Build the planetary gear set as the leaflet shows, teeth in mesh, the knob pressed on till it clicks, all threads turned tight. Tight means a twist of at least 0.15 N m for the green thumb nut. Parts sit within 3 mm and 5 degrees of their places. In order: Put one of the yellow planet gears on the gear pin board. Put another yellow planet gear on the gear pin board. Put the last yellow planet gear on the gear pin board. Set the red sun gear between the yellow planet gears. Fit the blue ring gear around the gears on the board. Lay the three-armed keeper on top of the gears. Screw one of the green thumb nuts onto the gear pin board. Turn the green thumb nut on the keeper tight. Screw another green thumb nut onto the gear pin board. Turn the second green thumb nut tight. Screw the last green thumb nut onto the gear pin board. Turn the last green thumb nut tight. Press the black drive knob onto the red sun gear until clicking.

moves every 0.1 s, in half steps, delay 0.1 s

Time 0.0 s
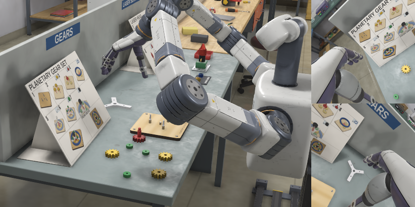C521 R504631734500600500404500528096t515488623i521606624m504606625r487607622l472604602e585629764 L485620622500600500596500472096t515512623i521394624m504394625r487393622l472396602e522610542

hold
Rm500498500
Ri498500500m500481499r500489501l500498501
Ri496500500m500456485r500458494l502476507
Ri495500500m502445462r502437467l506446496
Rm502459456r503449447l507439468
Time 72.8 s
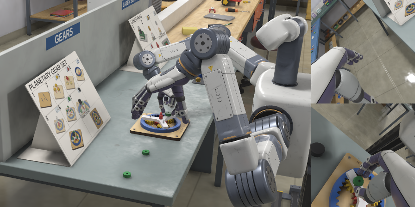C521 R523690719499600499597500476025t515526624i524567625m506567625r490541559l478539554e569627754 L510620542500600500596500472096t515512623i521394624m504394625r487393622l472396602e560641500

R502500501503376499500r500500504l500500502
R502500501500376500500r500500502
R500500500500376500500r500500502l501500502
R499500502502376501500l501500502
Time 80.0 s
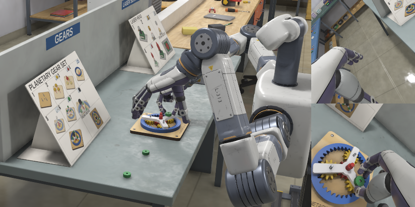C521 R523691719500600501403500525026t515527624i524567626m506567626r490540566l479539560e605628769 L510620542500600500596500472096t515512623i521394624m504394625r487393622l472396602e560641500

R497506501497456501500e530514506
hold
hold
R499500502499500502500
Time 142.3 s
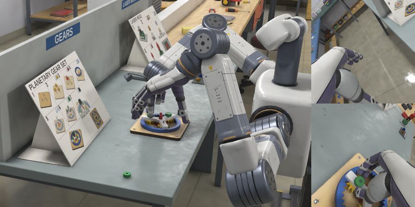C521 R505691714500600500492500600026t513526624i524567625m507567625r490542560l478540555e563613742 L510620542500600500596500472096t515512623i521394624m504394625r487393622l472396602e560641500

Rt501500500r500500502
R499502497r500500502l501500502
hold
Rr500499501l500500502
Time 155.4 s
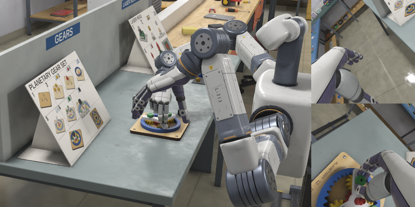C521 R518691702500600501477501403016t515531624i524563625m506562625r490543555l478541551e587622763 L510620542500600500596500472096t515512623i521394624m504394625r487393622l472396602e560641500

R498500499499586502500
R497500501500576500500e524430474
R497498501498552499500
R497498501498524499500t500516495
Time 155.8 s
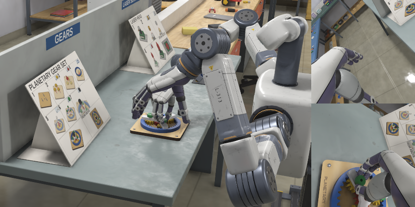C521 R518691702500600500430501429016t516531624i524563625m506562625r490543555l478541551e596611761 L511620542500600500596500472096t515512623i521394624m504394625r487393622l472396602e560641500

hold
hold
hold
Rt500511497i499494498m500496498
R497498501502494501500t500503500i500499500m500499500
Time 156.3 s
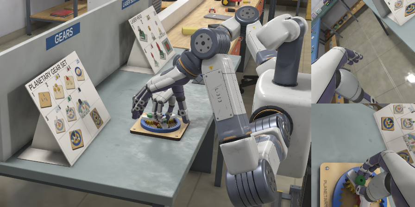C521 R518691702501600499422500437016t515530624i524562625m506562625r490543555l478541551e597607759 L510620542500600500596500472096t515512623i521394624m504394625r487393622l472396602e560641500

R498496499502468501500t500499500i500502500m500502500
R498492499502436501500t500497500i500504500m500504500
R500492500500414500500
R500494500498398499500i500502500m500502500
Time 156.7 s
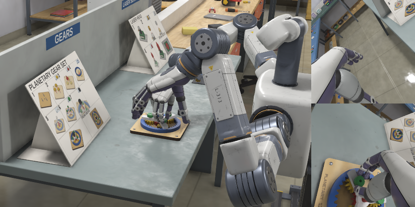C521 R518690702500600501444501417023t515527625i524565625m506565625r490543555l478541551e596615763 L510620542500600500596500472096t515512623i521394624m504394625r487393622l472396602e560641500

R501496498498390499500m500501500r500499502l500499501
R499496497498386499500r500498506l501497503
R499498497499386497500m501501500r500499504l500498505
R501500498499386497500i500501500r500497504e409508449
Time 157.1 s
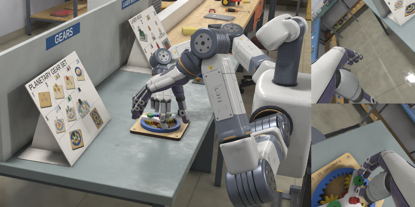C521 R518689702499600501518501402024t515527624i524566625m506566625r490541559l479539553e583626762 L510620542500600500596500472096t515512623i521394624m504394625r487393622l472396602e560641500

R501500498499386497500r500499505l500500502
R501500498501388498500l500501503
R501500498501386498500
R501500498501388498500r500500502l501500502e444496446
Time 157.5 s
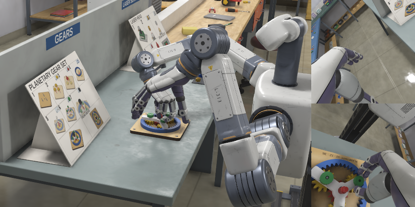C521 R518689702499600500583501445025t515527625i524567625m507567625r490540564l478539557e566627752 L510620542500600500596500472096t515512623i521394624m504394625r487393622l472396602e560641500

R501500498501388498500l501500501e454474443
R501500498501386498500e465450439
R501500498501384498500l500500501e479448448
R500502500502388501500e490446455
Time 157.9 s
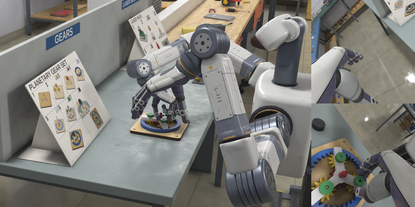C521 R518689701499600499598501522025t515527625i524567625m507567625r490540566l479540559e556623740 L510620542500600500596500472096t515512623i521394624m504394625r487393622l472396602e560641500

R502506501502388501500e500456469
R500508500503388499500
R500508500501408498500
R500506500500450500500
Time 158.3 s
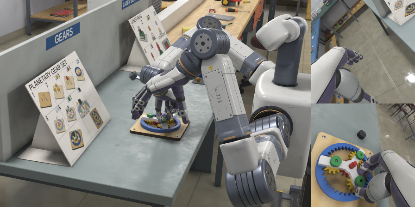C521 R518691701499600500560500580025t515527625i524567625m507567625r490540566l479539559e556614734 L510620541500600500596500472096t515512623i521394624m504394625r487393622l472396602e560641500

R500502500500486500500
hold
hold
R502500501500504500500t500505500i500496500m500496500
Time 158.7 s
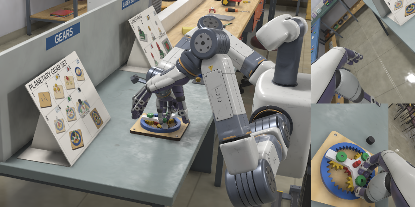C521 R518691701500600500541500591025t515527625i524567625m507567625r490540566l479539559e557614735 L510620542500600500596500472096t515512623i521394624m504394625r487393622l472396602e560641500

R502498501500514500500
R502500501500548500500t500505500i500495500m500496500e493502492
R500500500500584500500t500500499i500495500m500496500
R498500499500606500500t501506499i500499500m500499500
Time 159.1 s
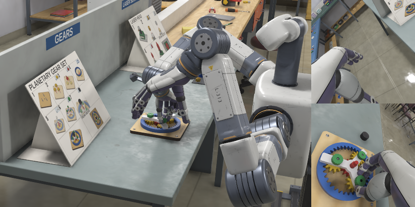C521 R518691701500600500561500579020t514528625i524563626m507563625r490540566l479539559e556614734 L510620542500600500596500472096t515512623i521394624m504394625r487393622l472396602e560641500

R500502500500612500500t502513496i499496498m499496498r500500498l500500498
R500502500500616500500t503519494i498493497m499493496r500500497e509514522
R500502500498616499500t503519494i498492497m499492496l501500497
R502500501498616499500r500500497
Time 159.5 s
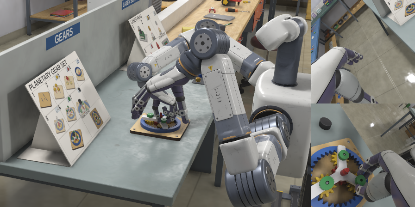C521 R518691701500600501599500511017t515531624i524563625m506563625r490540564l478540558e555618736 L510620542500600500596500472096t515512623i521394624m504394625r487393622l472396602e560641500

R502500501499614502500m500493498r500500497l501501498e545502550
R502500501500616500500r500500497l500500498e557508561
R502500501500616500500r500500497l500500498e569514569
R502500501497614501500
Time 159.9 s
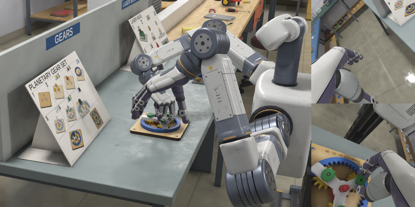C521 R518691701500600501575500434017t515531624i523563625m506562625r490540561l479540555e564619746 L510620541500600500596500472096t515512623i521394624m504394625r487393622l472396602e560641500

R502500501499614502500r500501497l500501498e590512568
R503500499499616502500e596518564
R503500499499616502500e596510553
R501500498499610502500r499501499l500501498
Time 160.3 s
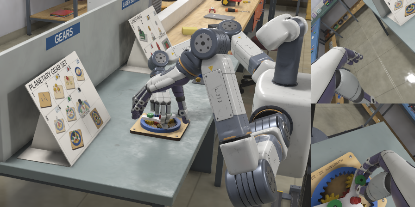C521 R518691702501600501502501400017t515531624i523563625m506562625r491541558l479541553e581622760 L510620542500600500596500472096t515512623i521394624m504394625r487393622l472396602e560641500

R501500498501604503500
R501498498501572503500
R501498498499530502500t502517495i499491498r500501499
hold
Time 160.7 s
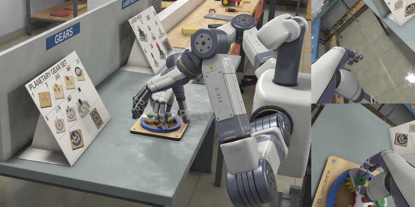C521 R518691702501600500446501416017t514531624i523563625m506563625r490541557l478542551e594616763 L511620542500600500596500472096t515512623i521394624m504394625r487393622l472396602e560641500

hold
Rt502513497i499494498m500495498r500501499
Rt502512497m500496498
hold
R499500497
R500500496
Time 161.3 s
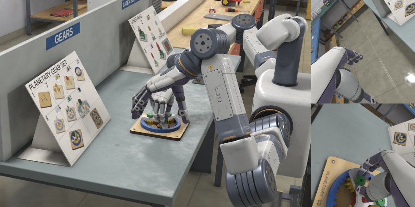C521 R518691702500600500444500417018t514530625i524563625m506562625r490543556l478542551e595616763 L510620542500600500596500472096t515512623i521394624m504394625r487393622l472396602e560641500

Rt502514496
Rt503516495i499494498m500495498
Rt503518495i499493498m500494498
Rt503518494m500494497
Rt502511497i499496499m500496499
Rt500502500i500499500m500499500e501506503
R500496496500486500500t500498500i500502500m500502500e496526509
R499494497500452500500t500497500i500504500m500504500
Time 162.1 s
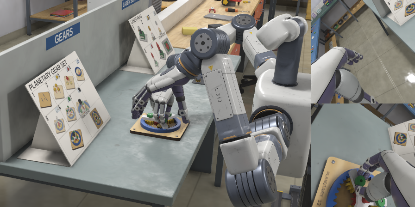C521 R518691701500600500445500416019t514528625i524563625m506562625r490543556l478542551e595616763 L510620542500600500596500472096t515512623i521394624m504394625r487393622l472396602e560641500

R500492500500420500500
R499492502500400500500i500501500m500502500
R498494499500388500500
R499498497500384500500i500499500r500499502l500499501
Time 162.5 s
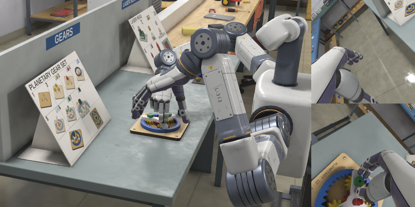C521 R518690701500600501500501400025t514526625i524566625m506566625r490543556l478542551e587624763 L510620542500600500596500472096t515512623i521394624m504394625r487393622l472396602e560641500

R499500497501382498500t501500500i500501500m500501500r500498506l501498505
R500500500501384498500r500499504l500499504e414504443
R500500500501384498500r500498504l500499503e420488435
R500500500501384498500r500499505l500500502
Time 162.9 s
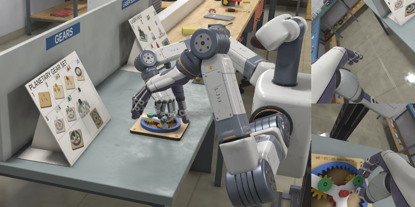C521 R518689701499600500574500432025t515526625i524566625m506567625r490541560l478540555e569627754 L510620542500600500596500472096t515512623i521394624m504394625r487393622l472396602e560641500

R500500500503382499500
R500500500503384499500l500500502e454480443
R500500500502384501500r500500502e470454443
R500502500502382501500l500500502e482440445
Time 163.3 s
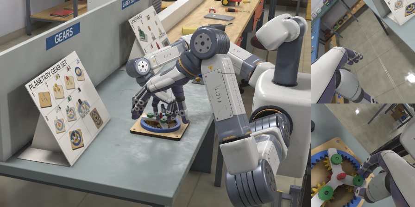C521 R518689701500600499600500508025t515526625i524566625m506567625r490540565l478540557e557625742 L510620542500600500596500472096t515512623i521394624m504394625r487393622l472396602e560641500

R500504500502382501500e494444457
R499508502503384499500
R499510502502390501500l501500501e509478495
R500508500502426501500
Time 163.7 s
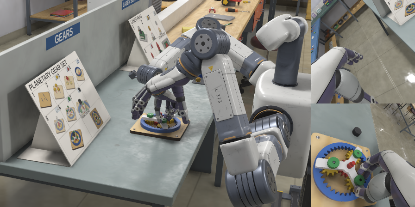C521 R518691701500600499561500579026t515526625i524567625m506567625r490540566l478540559e555615734 L510620541500600500596500472096t515512623i521394624m504394625r487393622l472396602e560641500

hold
R500500500500496500500l500499501
hold
R500500500500500500500
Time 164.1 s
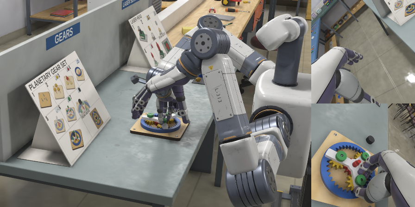C521 R518691701500600500541500591025t515526625i524567625m506567625r490540566l479539560e556613735 L510620542500600500596500472096t515512623i521394624m504394625r487393622l472396602e560641500

R500500500500502500500t500506500i500496501m500496501
R501498503500506500500
R501498503500526500500t500506500i500495500m500495500
R501500503500564500500t500503499m500498499
R499502502500594500500t501510497i499495498m500496498r500501498l500501498
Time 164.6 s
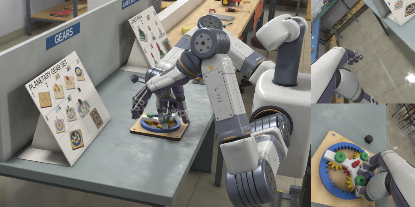C521 R518691701500600500544500590020t515529625i524564626m506564626r490540566l479539560e556614735 L510620542500600500596500472096t515512623i521394624m504394625r487393622l472396602e560641500

R500502500500610500500t502517494i498493497m500494497r500500497l501500497e494518504
R500500500500614500500t503519494i498492497m500492497r500500497l501500497
R500500500500614500500i499491497r500500497l501501497
R502500501498616499500r500500497l501500497e524512538
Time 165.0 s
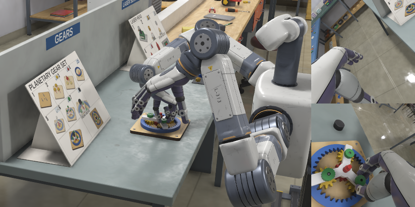C521 R518691701499600500590500543017t514531624i524563625m506563625r490540564l479539558e555617736 L510620542500600500596500472096t515512623i521394624m504394625r487393622l472396602e560641500

R502500501498614499500r500500497l500500498
R502498501500614500500r500500497l500500498
R502500501499614502500e563514568
R502500501499614502500r500501497l500501498
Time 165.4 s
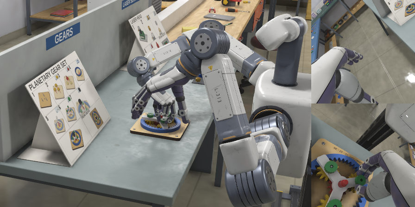C521 R518691701500600501588500453016t515531624i525562625m506563625r491540560l479539554e562619744 L510620542500600500596500472096t515512623i521394624m504394625r487393622l472396602e560641500

R502500501499616502500e583510567
R501500498500616500500e590508561
R501500498499616502500t503518494r499501499l500501499e596516559
R502500501499612502500
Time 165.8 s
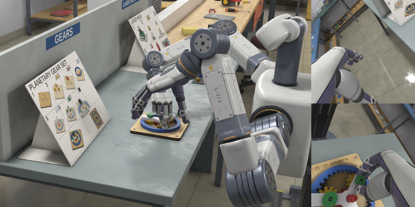C521 R518692702501600501524501403016t515531624i525562625m506562625r491541557l479540552e578621758 L510620542500600500596500472096t515512623i521394624m504394625r487393622l472396602e560641500

R500498500501610503500
R501498498499592502500r500501499l500501499
R501498498499554502500
hold
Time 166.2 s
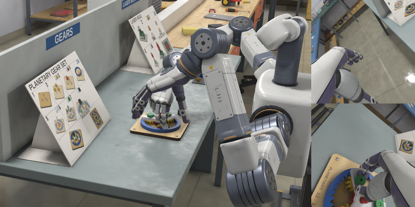C521 R518692702501600500451501413016t515531624i525562625m506563625r490542557l478542552e594617763 L510620542500600500596500472096t515512623i521394624m504394625r487393622l472396602e560641500

hold
hold
R499498497t503516495i498492498m500493497r500501500e500510504
R499496497500494500500t501507498i499497499m500497499e498520508
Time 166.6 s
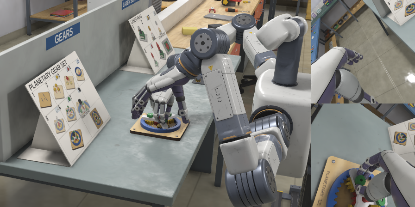C521 R518691702500600500444500417016t515531624i525562625m506563625r490542556l478542551e595616763 L510620542500600500596500472096t515512623i521394624m504394625r487393622l472396602e560641500

R499494497500462500500t500499500i500501500m500501500r500499500e484540510
R501490498500426500500t500498500i500503500m500503500r500499500
R500490500500404500500t499497500i500504500m500504500
R500492500500392500500
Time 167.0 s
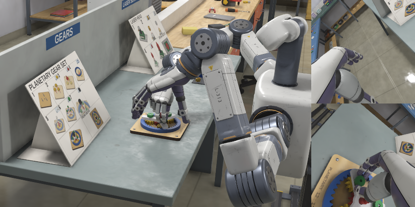C521 R518691701500600500467500406020t515528625i525564625m506564625r490542556l478542551e591623764 L510620542500600500596500472096t515512623i521394624m504394625r487393622l472396602e560641500

R500496500500384500500t500499500r500500501l500500501
R499500497501384498500r500500503l500498503
R499502497501384498500r500499503l501497504e410504443
R500500500501384498500i499500500r500499507l500499503e418490436
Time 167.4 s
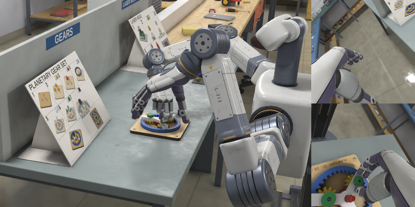C521 R518689701499600500544501410025t515527624i525567625m506567625r490542557l478542552e575627758 L510620542500600500596500472096t515512623i521394624m504394625r487393622l472396602e560641500

R500500500501382498500r500499505l500500502
R500500500503384499500r500500504l500500502e438490439
R500502500503382499500r500500502e452484443
R500500500503382499500r500500502l500500502e466456441
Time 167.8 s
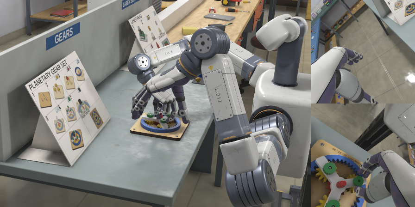C521 R518690701499600499596501471025t515527624i524567625m506567625r490540564l478540556e560626746 L510620542500600500596500472096t515512623i521394624m504394625r487393622l472396602e560641500

R502502501503384499500r500500502e479448448
R502502501502384501500l500500502e491442454
R501506503502384501500l501499502
R499508502502386501500l501499502e508474493
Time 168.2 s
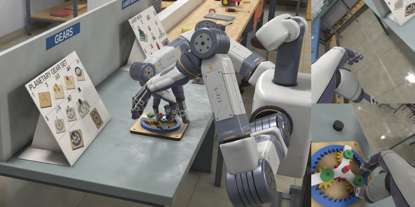C521 R518690701499600499585501552025t515527624i524567625m506567625r490540566l478540558e555617736 L510620541500600500596500472096t515512623i521394624m504394625r487393622l472396602e560641500

R500508500503412499500e509484500
R500504500501458498500
R500502500500490500500
hold
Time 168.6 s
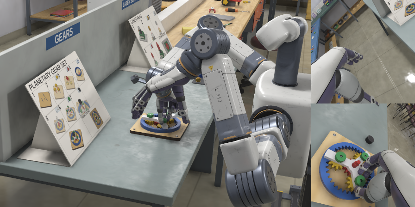C521 R518691701500600500541500591025t515527624i524567625m506567625r490540566l479539560e557614735 L510620542500600500596500472096t515512623i521394624m504394625r487393622l472396602e560641500

R500500500
hold
hold
hold
R499500502
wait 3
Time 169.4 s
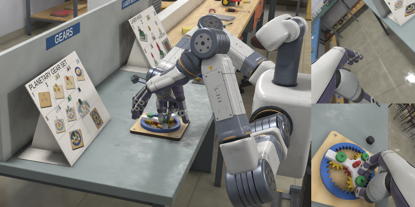C521 R518691702500600500541500591025t515527624i524567625m506567625r490540566l479539560e557613735 L510620542500600500596500472096t515512623i521394624m504394625r487393622l472396602e560641500

R501500498500504500500t500505500i500495500m500495500
R501500498500514500500
R501500498500548500500t500505500i500495500m500495500
R500500500500582500500t500502500i500499500m500499500
R500500500500604500500t501508498i499497499m500496498r500500499l500500499e491516500
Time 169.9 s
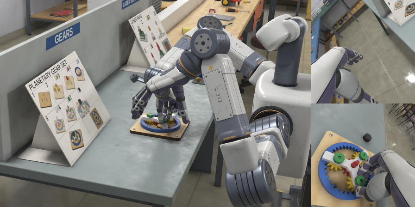C521 R518691701499600500555501584019t515529625i524563626m506563626r490540566l479539560e556614735 L510620542500600500596500472096t515512623i521394624m504394625r487393622l472396602e560641500

R500502500500612500500t502514496i499494498m500493497r500500497l500500497
R500500500498614499500t503518494i499492497m500491496l501500497
R502500501498616499500r500500497e519514534
R502500501500616500500t502518494i498491497m499491496r500500497l501501497
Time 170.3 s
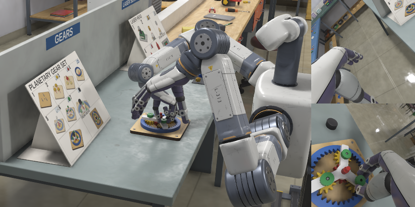C521 R518691701499600500598501521017t515531624i524563625m507563625r490540564l479539557e556618737 L510620541500600500596500472096t515512623i521394624m504394625r487393622l472396602e560641500

R502500501500616500500
R502500501500614500500r500500497
R502500501499614502500m500492497r500500497l500500498e569514569
R502500501499616502500
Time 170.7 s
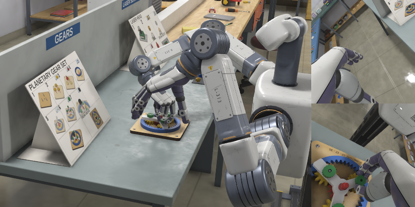C521 R518692701500600501582500442016t515531624i524562625m506562625r491540561l479540554e564620746 L510620542500600500596500472096t515512623i521394624m504394625r487393622l472396602e560641500

R502500501499616502500r500501497l500500498e590514568
R502500501499616502500
R500500500499614502500e592506549
R501500498499610502500r499501499l500501499
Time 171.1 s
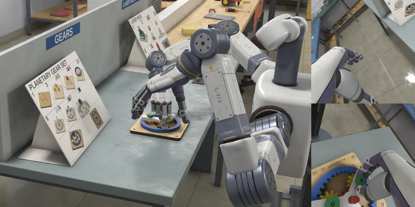C521 R518692702501600501512501401016t515531624i524562625m506562625r491541557l479540552e581622759 L510620542500600500596500472096t515512623i521394624m504394625r487393622l472396602e560641500

R501500498499604502500
R501498498499572502500
Rr500501499l500501499
hold
